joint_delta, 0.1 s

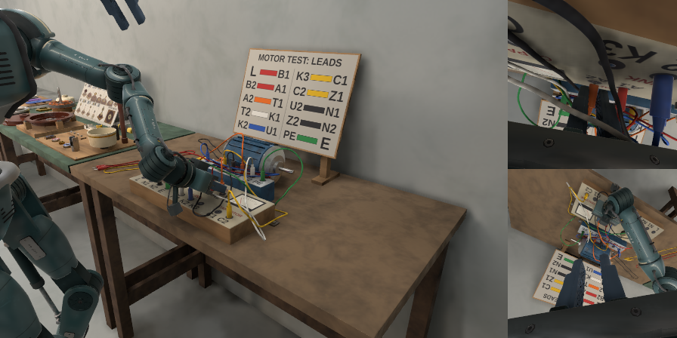R joints 124 58 -84 109 113 -87 -25, 425 -195 469, 36 34 -87, -93 19 -31, 20. L joints 74 -16 -117 51 41 -93 125, 562 -6 68, 62 56 -55, -67 74 -1, 11. Torso joints 453. Base. Camera 556 -858 456, 11 92 -37, 99 -11 0

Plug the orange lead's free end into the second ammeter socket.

R499498499497500500498500 L484495497479498517497489 B500500500
